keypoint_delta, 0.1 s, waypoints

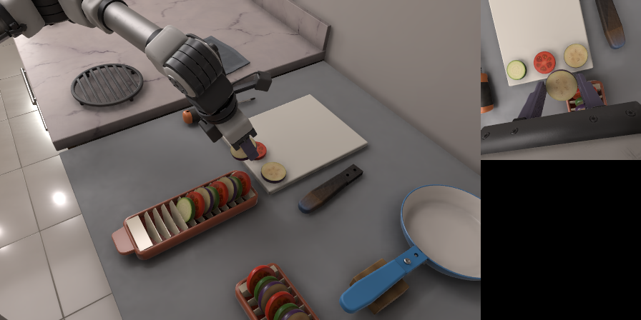R 22 496 495, 36 91 22, 52 0 -85, 51. Base. Camera 593, 2 74 67, 100 -3 0

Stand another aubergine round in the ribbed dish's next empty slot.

R471498494496504492492504500 B500500500
